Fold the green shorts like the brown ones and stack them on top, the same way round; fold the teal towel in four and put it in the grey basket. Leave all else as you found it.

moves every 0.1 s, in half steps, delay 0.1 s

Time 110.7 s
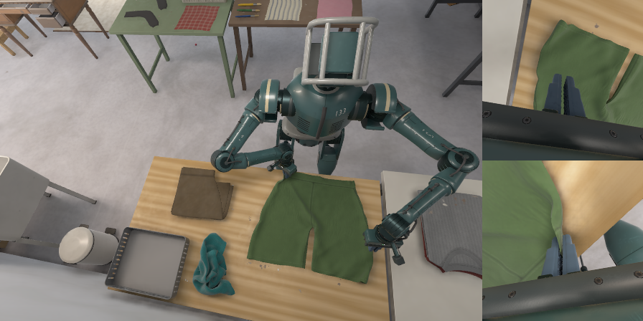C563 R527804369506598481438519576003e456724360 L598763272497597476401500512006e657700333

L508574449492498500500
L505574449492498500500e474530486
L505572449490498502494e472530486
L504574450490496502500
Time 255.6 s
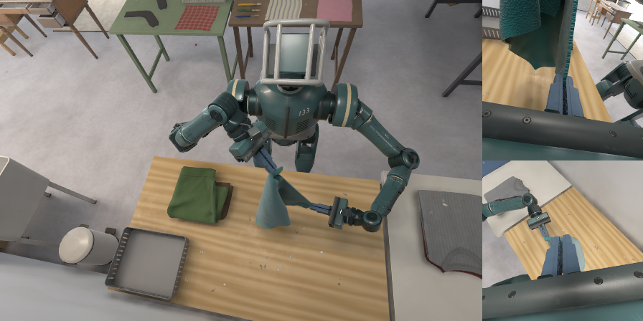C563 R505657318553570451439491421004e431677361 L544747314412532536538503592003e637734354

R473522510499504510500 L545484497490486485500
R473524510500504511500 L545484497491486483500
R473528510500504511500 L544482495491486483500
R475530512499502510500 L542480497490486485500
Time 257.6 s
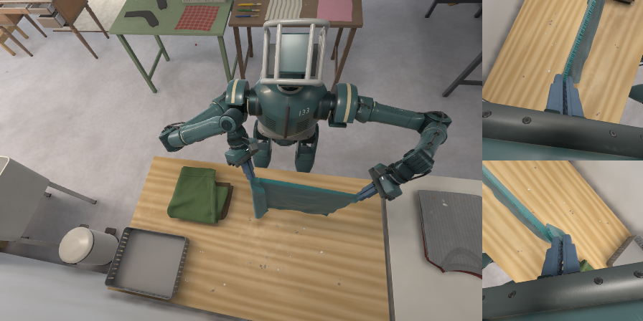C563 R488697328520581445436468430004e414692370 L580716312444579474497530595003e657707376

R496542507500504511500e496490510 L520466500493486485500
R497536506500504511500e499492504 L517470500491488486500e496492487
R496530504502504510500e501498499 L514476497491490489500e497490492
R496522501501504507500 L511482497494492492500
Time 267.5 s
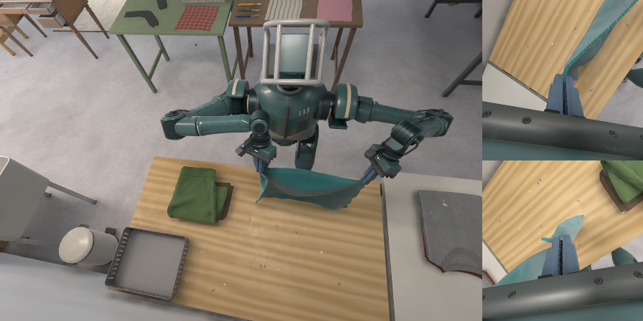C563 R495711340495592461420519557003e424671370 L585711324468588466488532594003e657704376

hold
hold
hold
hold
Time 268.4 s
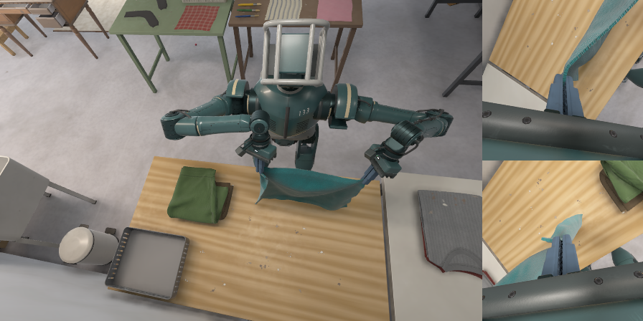C563 R495711340495592461420519557003e424671370 L585711324468588466488532594003e657704376

hold
hold
hold
hold
R499500501500506497500
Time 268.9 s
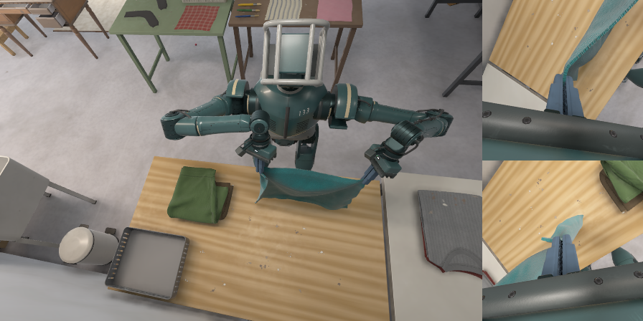C563 R495711340495592461420519557003e424671370 L585711324468588466488532594003e657704376

R499500501500512494500 L500500500499502499500
R497502500500516492500
R497502500501520490500 L503502500
R497502503500524489500 L503502500500502497500
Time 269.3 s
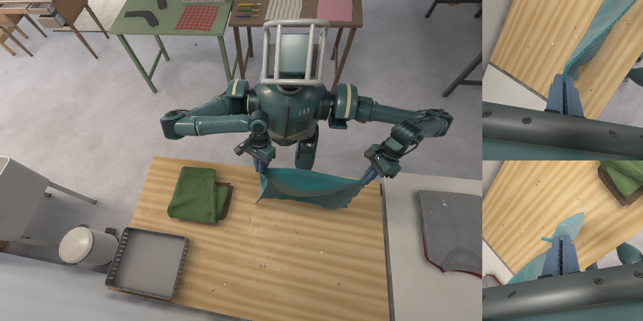C563 R495712340495592462427523565003e423671370 L585711324468588466489533594003e657704376

R497502503498526487500e493496510 L501502501
R496502501500526486500 L501502501499502499500
R497502503500526486500 L501502501497502497500
R499502501500526486500 L501502501
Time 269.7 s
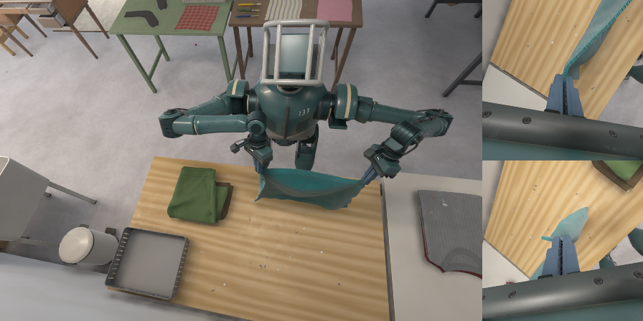C563 R494712341497593462444530577003e421671372 L586712325469589466491533594003e657704376

R497502500501528487500 L501502501500502497500
R496502501501528487500 L503502500500502497500
R497502503498526487500 L503502500499502499500
R497502503498526487500 L501502501499502499500
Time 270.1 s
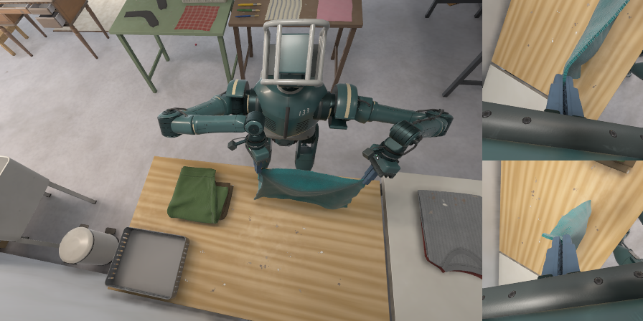C563 R493713341499593463464534587003e420671373 L586713325471589465493534594003e657704376

R497502503500528486500 L501502501497502497500
R496504501501528487500 L501502501499502496500
R496504501501526487500e493496510 L501502501500502497500
R497502503500526486500 L501502501499504499500
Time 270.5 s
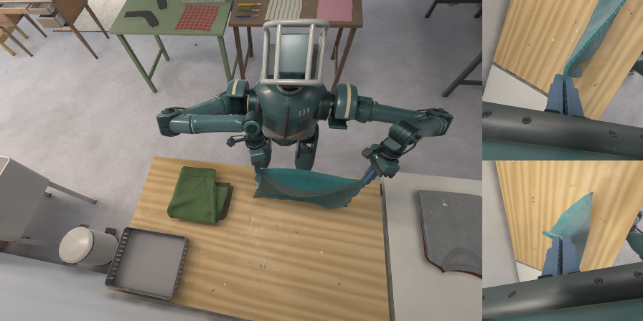C563 R493713341501593463486537592003e419672374 L587713325472589465495535593003e657704377

R497500503500526486500 L501502501
R499502501500524489500 L501502501499502499500
R499502501500522489500 L500502500500502497500
R499500501500518492500 L500502500500502497500
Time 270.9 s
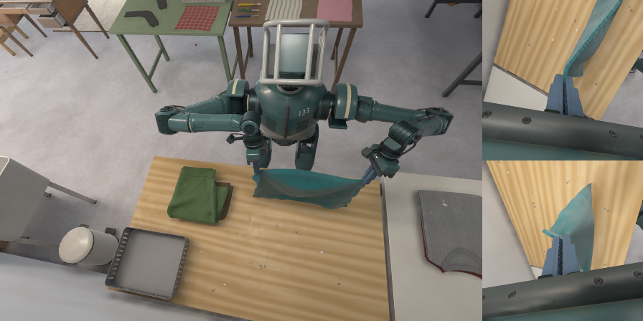C563 R492714342503593462507537592003e417671376 L587714325472589465498536593003e657704377

R499500501500512494500
R499502501500506497500 L501500501
hold
hold
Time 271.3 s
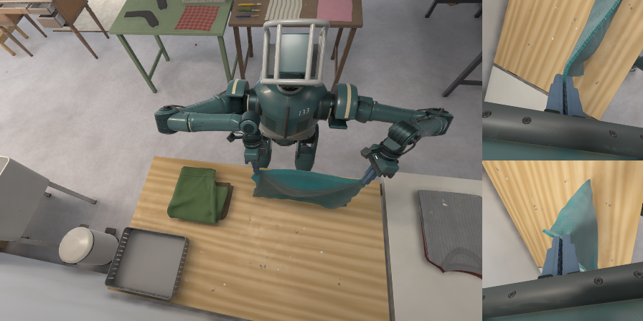C563 R492714342503592462516537591003e416672377 L587714325473590465499536593003e657704377

hold
hold
hold
hold
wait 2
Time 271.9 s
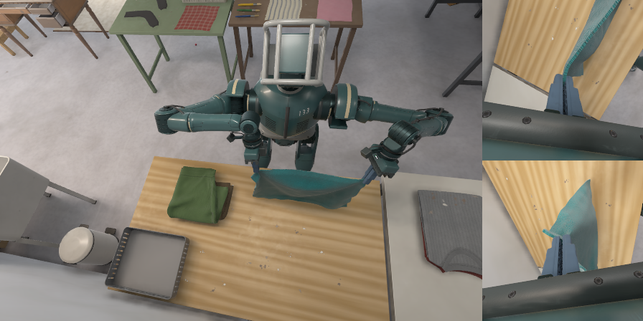C563 R492714342503592462516537591003e416672377 L587714325473590465499536593003e657704377

hold
R499506496 L501508496
R497514492 L500516492
R496524487 L500524486
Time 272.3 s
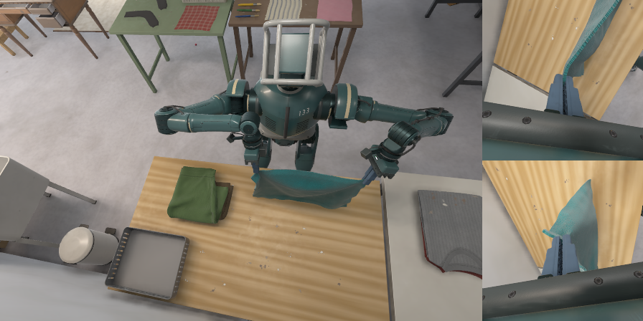C563 R492715342503592462516537591003e416672377 L587715325473590465499536593003e657704377

R494532483 L501532482497500500500
R493536479 L500538477
R494538475 L497538475
R494538472 L495538470
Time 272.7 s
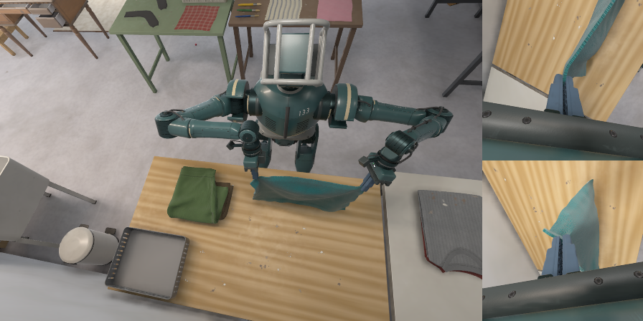C563 R490722337503592462516537591003e415676375 L587722321473589464499537593003e658704379

R495538470 L495538468
R497536469e501516490 L495536468
R495536468e504514490 L495534468
R494534466 L494534466
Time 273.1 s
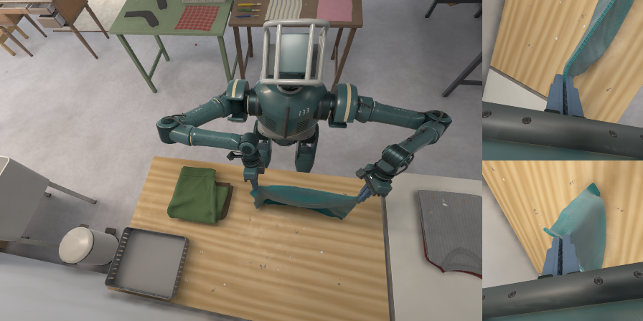C563 R489731330503592462516537591003e415681373 L586731313473589465499537593003e657707377

R493534468501500501500 L494534466501500499500
R494534466 L494532466503500497500
R494534466504502501500 L495534468504500496500
R494534466504500501500 L495534465503502494500
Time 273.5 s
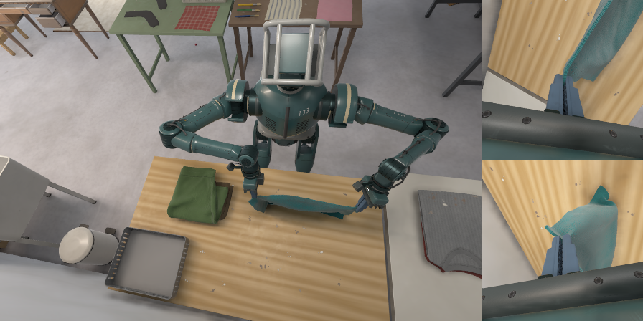C563 R488738323502593463516536592003e416685370 L584738306474590466499535594003e655710371

R497532466504500501500 L495532465503502494500
R494532466504500501500 L494532466504500496500
R493530465504500501500 L494532463503500497500e483510472
R494530463504500501500 L494530463503502497500
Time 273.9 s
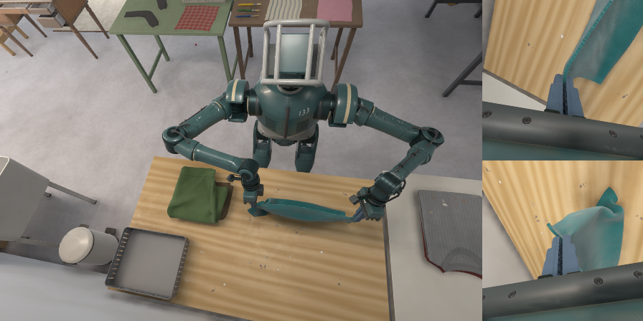C563 R486746315501594467515533593003e418689367 L583746298477592469501532595003e651714364

R494530463 L494528463
R494530463 L495528462
R494528460500500500500 L494528460
R492528459 L492528459
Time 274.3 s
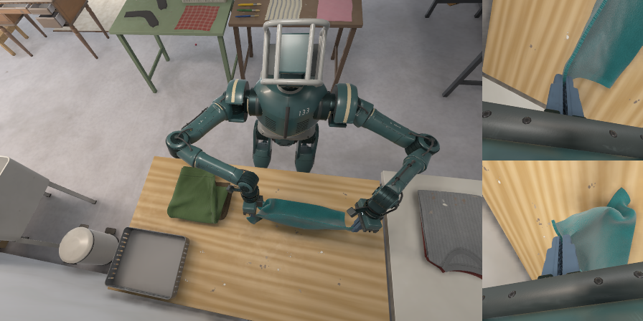C563 R485752307501595468515531594003e420692364 L582752290477593470502531595003e647717359

R494528460 L492528459
R492526459 L494526458
R492522459 L494522458
R494520458e515510487 L494520458
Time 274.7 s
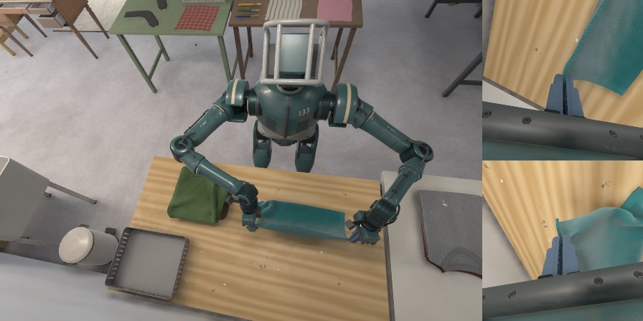C563 R483758298500595469515531594003e423696361 L580758281477593471502531595003e642721353

R492520456e521504484 L492518456
R492518453e521510484 L491518455
R494516455 L492516456
R494514458 L494512458
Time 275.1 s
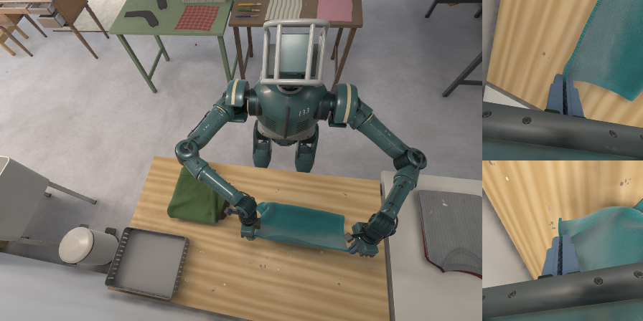C563 R482763288500595469515531594003e427698357 L578763271477593471502531595003e636723347

R494510463 L495508462
R494508472 L495506470
R496504479 L497506480
R498502490 L498502490
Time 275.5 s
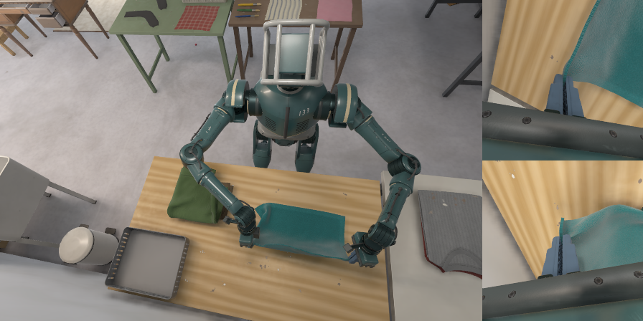C563 R480765280501595469515531594003e431701354 L577765263477593471502531595003e630724343

R500500497
hold
L500500500
hold
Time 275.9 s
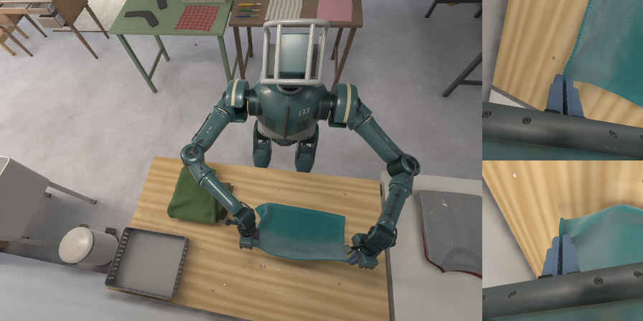C563 R480765279501595468515531594003e432702354 L577765263477593470502531595003e629724342

hold
hold
hold
hold
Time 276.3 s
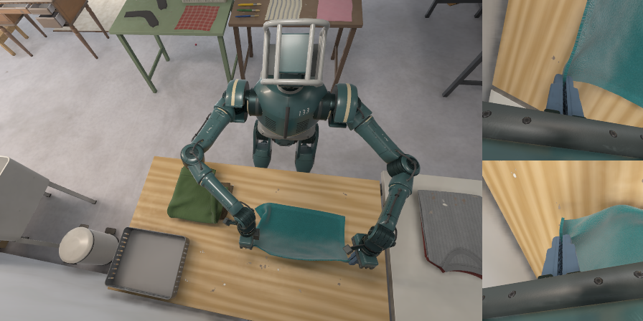C563 R480765279501595468515531594003e432702354 L577765262477593470502531595003e629724342

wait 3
R504502496 L504500496
R510502493 L510502493
R515504490 L514502489
R520506486 L517504486501500499500
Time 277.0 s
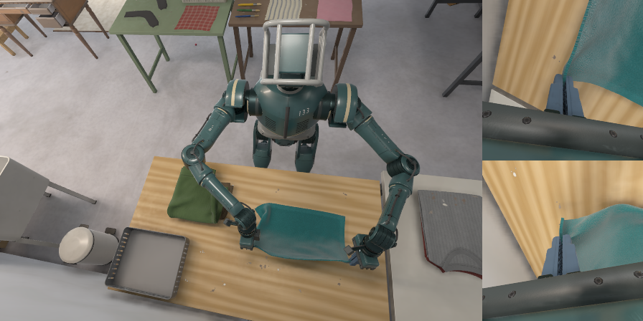C563 R481765279501595468515531594003e433702353 L578765262477593470502531595003e629724342

R521508481 L518506481
R521508479 L521510479
R518510479501500501500 L520510477
R518512479 L518512476
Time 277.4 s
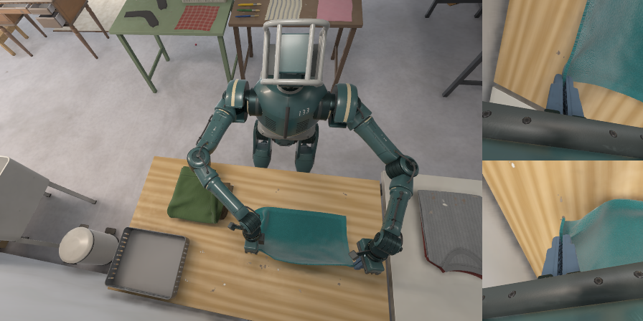C563 R485767275501595469515531594003e439703350 L582767258478593471502530595003e627724341

R517516477 L517514477
R515516476 L514516477
R512516476 L514516477
R511518477 L512518476
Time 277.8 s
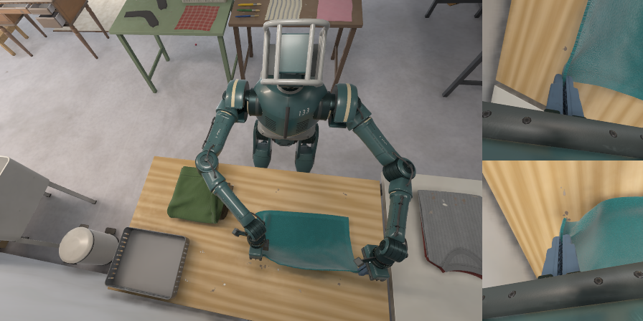C563 R489770270500595469515530594003e446706347 L585770253478593471502530595003e624724339

R508518480 L510518479
R507516482 L505516480
R504512484 L505510486
R503508489 L503508491
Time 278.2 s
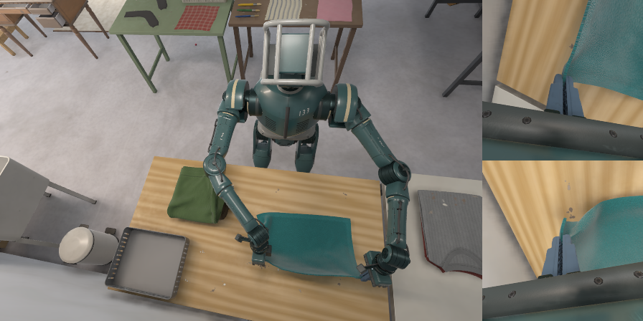C563 R491774265500595469515530594003e453709346 L588774248478593471502530595003e619725336

R501504496 L503504494
hold
hold
hold
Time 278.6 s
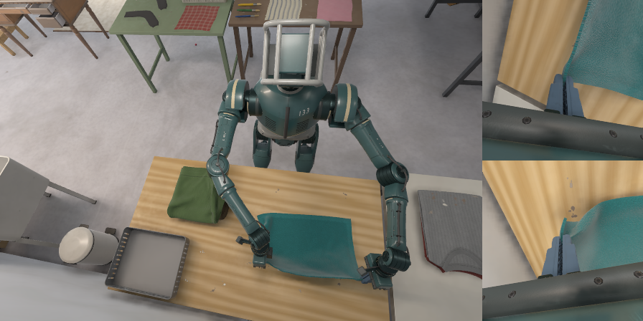C563 R492775264500595469515531594003e455710345 L588775246478593471502530595003e618725335

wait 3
R501494504 L500494506
R502488510 L502488513
R502478518 L503480523
R505472524 L505474527
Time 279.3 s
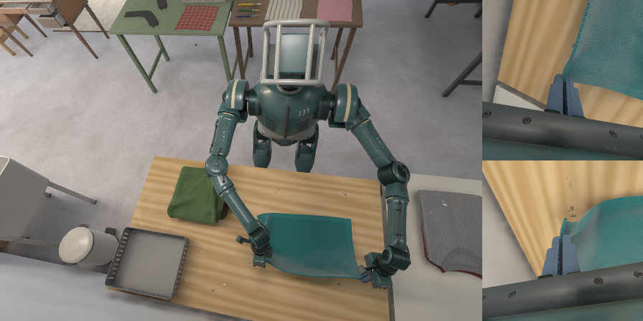C563 R492774265500595469515531594003e453709345 L588774248478593471502530595003e619725336

R503470528 L506468531e537486519
R505468530 L505468535
R506466531 L505468535
R505466532500500497500 L505466535
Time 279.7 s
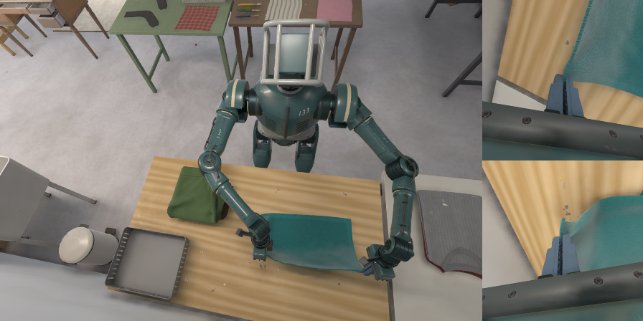C563 R492767270500595469515531594003e447705347 L589767254478593471502530595003e627723341

R505468532 L506466537
R505468532 L505468538501500501500
R506468534506500500500 L506470540504502501500
R506468534508500500500 L507468538507502501500
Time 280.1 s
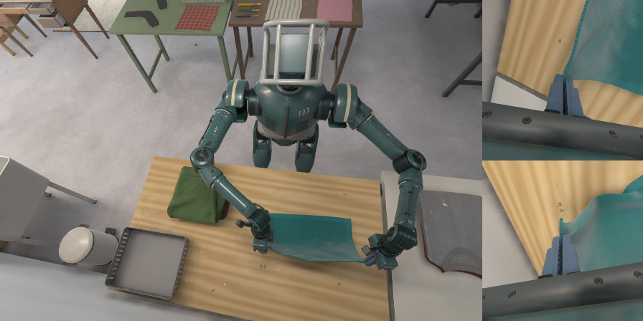C563 R494760278501595468515531594003e441700349 L590760262478593471502530595003e634721346

R506468534510500498500 L507468538508502500500
R506468534513498498500 L505470538510502498500
R507470535513498498500 L505470538510502498500
R506470537511500500500 L508470541510502498500
